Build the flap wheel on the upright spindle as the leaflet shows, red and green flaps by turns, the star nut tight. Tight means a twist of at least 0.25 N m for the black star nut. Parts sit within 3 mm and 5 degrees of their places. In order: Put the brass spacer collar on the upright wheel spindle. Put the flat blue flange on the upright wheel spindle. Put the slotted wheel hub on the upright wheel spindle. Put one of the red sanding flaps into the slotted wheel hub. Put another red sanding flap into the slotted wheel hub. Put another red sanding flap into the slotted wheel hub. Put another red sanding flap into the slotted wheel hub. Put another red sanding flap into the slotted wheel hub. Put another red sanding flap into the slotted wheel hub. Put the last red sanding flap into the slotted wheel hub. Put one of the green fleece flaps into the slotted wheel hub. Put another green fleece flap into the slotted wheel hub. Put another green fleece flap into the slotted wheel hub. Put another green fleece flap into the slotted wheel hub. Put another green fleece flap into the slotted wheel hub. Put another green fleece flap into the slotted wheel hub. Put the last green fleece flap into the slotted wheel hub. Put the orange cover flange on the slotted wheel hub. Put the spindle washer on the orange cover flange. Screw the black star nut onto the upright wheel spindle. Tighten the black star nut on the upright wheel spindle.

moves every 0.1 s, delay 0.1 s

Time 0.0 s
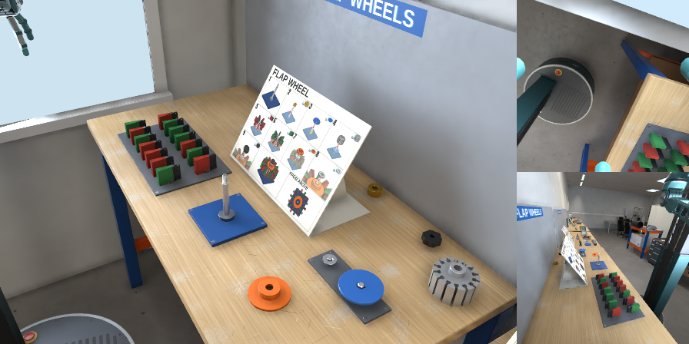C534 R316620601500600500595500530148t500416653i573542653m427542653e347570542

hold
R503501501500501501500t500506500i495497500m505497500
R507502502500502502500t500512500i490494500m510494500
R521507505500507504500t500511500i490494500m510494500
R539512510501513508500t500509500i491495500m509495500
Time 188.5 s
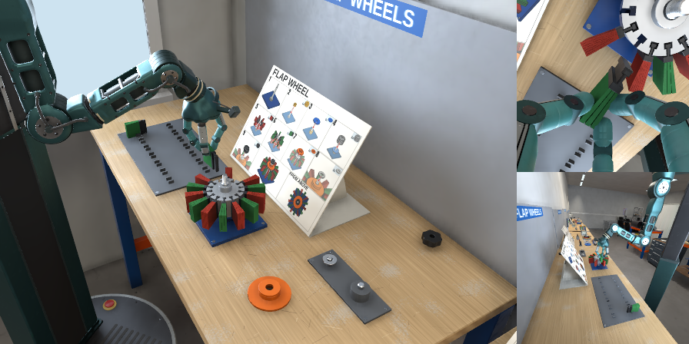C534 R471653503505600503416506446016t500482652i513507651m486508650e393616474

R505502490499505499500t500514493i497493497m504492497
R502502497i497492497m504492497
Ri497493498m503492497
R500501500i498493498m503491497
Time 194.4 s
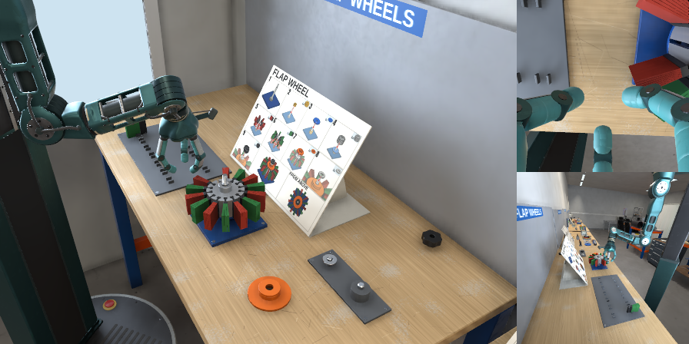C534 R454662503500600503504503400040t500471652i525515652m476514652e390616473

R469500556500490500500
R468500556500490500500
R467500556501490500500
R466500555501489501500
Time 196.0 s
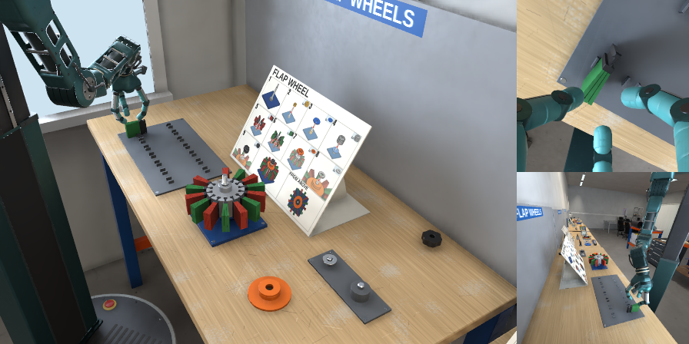C534 R401671581500600499555499417040t500471652i525514652m476514652e396610503

hold
hold
hold
R500504500500499500500t500502500i498499500m501499500
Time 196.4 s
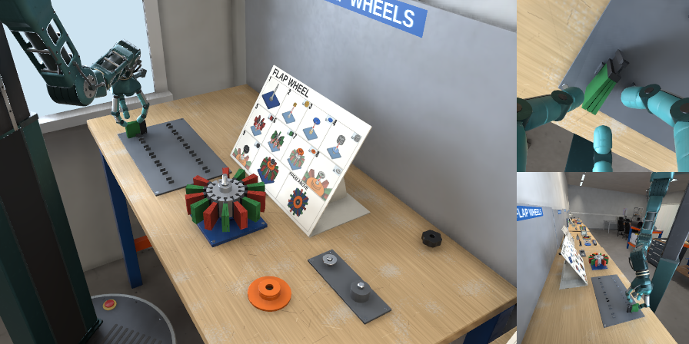C534 R401673582500600500556500417040t500471652i525514652m476514652e396610504

R500508500t500505500i496498500m503498500
R501510500500499500500
R501509500t500505500i496498500m503498500
R500506500t500505500i496498500m503498500
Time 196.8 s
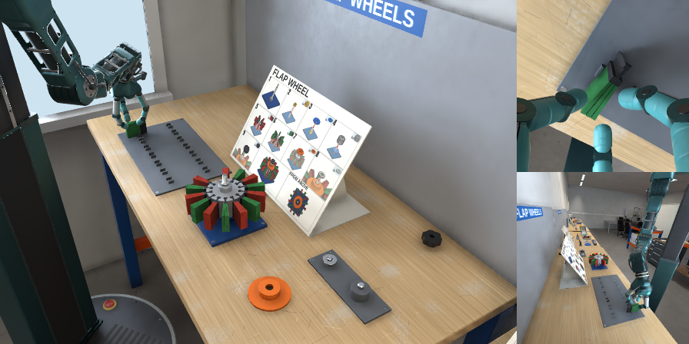C534 R401676582500600500557500418033t500475652i522513652m478512652e396610504

R500503500t500505500i496498500m503498500
Rt500505500i496498500m503498500
Rt500505500i496498500m503498500
R500500499t500499500i499499500m499500500
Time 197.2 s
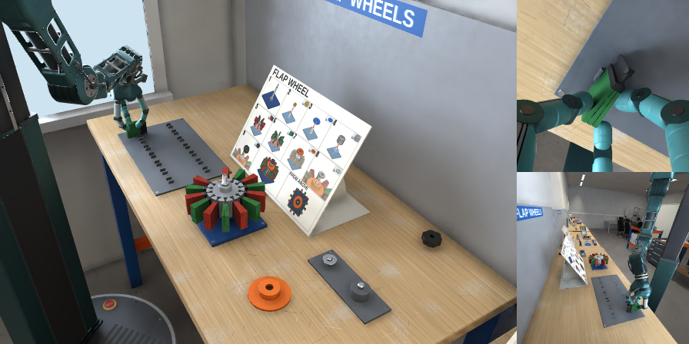C534 R401678582500600500557500418024t500481653i518510652m482511652e397610504

Rt500504498i495497498m504497498
Rt500508496i491495495m510494495
Rt500512494i488493493m513492493
R500499500m511494495
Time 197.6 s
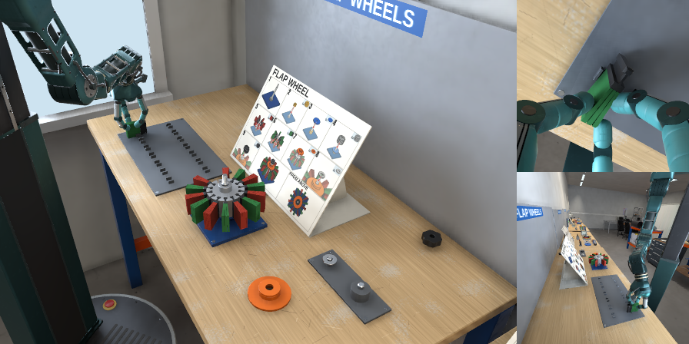C534 R401678582500600500557500418018t500481652i514508651m485509651e397610504

R500497500t500512495i492495496m508495496
R501492499m506496497
R503486496500502500500i493495497m506495497
R510473487500507500500i494495496m505495497
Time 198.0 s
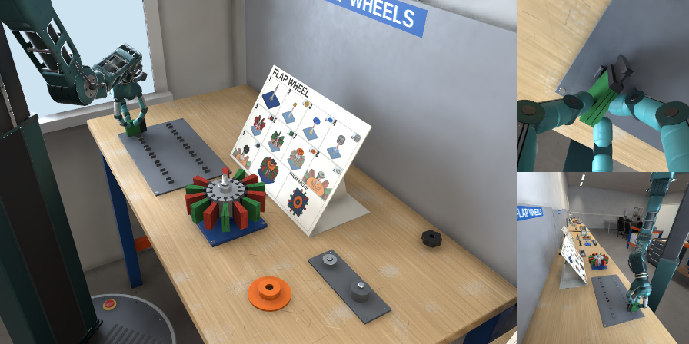C534 R401675582500600500557500418016t500481652i512507650m487508650e396610504

R519461476501513500500i494495496m505495497
R529455464501519501500i494494496m505495497
R536457455500524501500t500513494i495494497m505494497
R540469450500527500500i495494497m504494497
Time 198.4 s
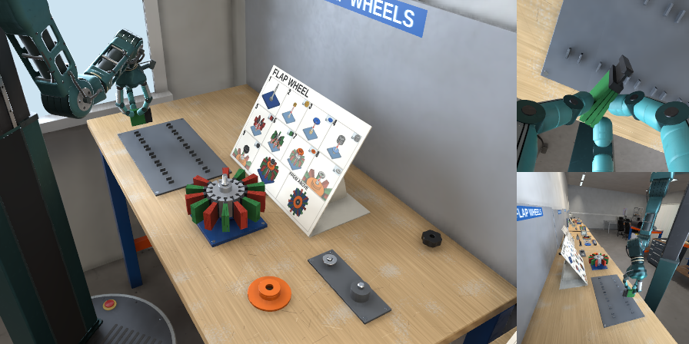C534 R411660571499600502538502408016t500481653i512507650m487508650e396613494

R541482449500527500500i495494497m504494497
R541493449500527500500i495493497m504494497
R541498450500528500500i495493497m504493498
R541500449500528499500i496493497m503493498
